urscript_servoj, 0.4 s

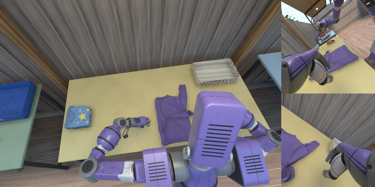R joints 45 62 -27 128 33 -73 50, 480 -262 912, 10 0 -99, 99 -3 10, 27, tips 15 26 124, 21 68 125, 4 68 125, -13 68 121. L joints 33 81 -27 120 120 -48 -68, 356 208 903, 4 -26 -97, -17 95 -26, 21, tips 15 -29 124, 21 -65 125, 4 -65 125, -13 -65 122. Torso joints 428. Base. Camera 37 216 1943, 49 0 -87, -11 -99 -6
servoj([0.7918, 1.0800, -0.4775, 2.2321, 0.5786, -1.2754, 0.8765]) # right
rq_move(183) # right
set_thumb([0.015, 0.026, 0.124]) # right
set_index([0.021, 0.068, 0.125]) # right
set_middle([0.004, 0.068, 0.125]) # right
set_ring([-0.013, 0.068, 0.121]) # right
servoj([0.5810, 1.4069, -0.4625, 2.1020, 2.1027, -0.8358, -1.1937]) # left
rq_move(200) # left
set_thumb([0.015, -0.029, 0.124]) # left
set_index([0.021, -0.065, 0.125]) # left
set_middle([0.004, -0.065, 0.125]) # left
set_ring([-0.013, -0.065, 0.122]) # left
set_torso([0.428])
set_base([0.000, 0.000, 0.0000])

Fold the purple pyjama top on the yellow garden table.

servoj([0.8731, 0.8289, -0.5987, 2.2279, 0.3522, -1.6193, 1.0859]) # right
rq_move(182) # right
set_index([0.021, 0.067, 0.125]) # right
set_middle([0.005, 0.068, 0.126]) # right
set_ring([-0.013, 0.069, 0.121]) # right
servoj([0.5800, 1.4072, -0.4621, 2.1019, 2.1041, -0.8348, -1.1955]) # left
set_thumb([0.015, -0.028, 0.124]) # left
